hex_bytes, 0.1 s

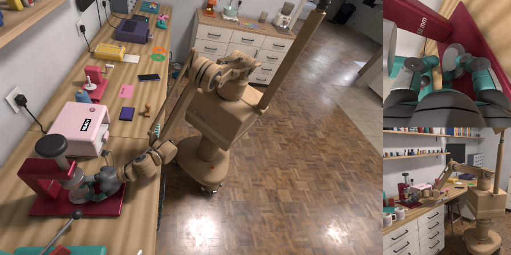R -256 716 301, -88 38 -28, 36 93 11, 34, tips 0 -28 120, 24 14 119, -23 13 119. Camera 776, 13 73 67, 98 -17 0

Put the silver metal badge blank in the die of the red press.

800800800800800800BBE8008008008008008007F0805807
